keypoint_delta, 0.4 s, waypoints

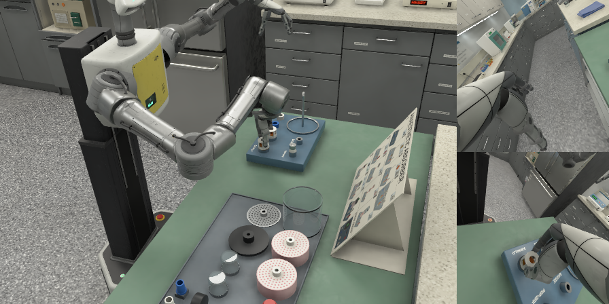R 65 872 1343, 0 100 -8, -21 8 97, 15, tips 15 29 134, 17 72 135, 7 48 70, -11 46 62. L 153 680 1890, -1 100 0, -100 -1 -5, 104, tips 9 10 133, 25 -112 135, 7 -113 135, -11 -113 131. Base. Camera 954, -4 56 83, 100 7 0

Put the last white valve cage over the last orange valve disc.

R500500500501500496499500505t500498500i500502500m500500500r500499501 L500500500
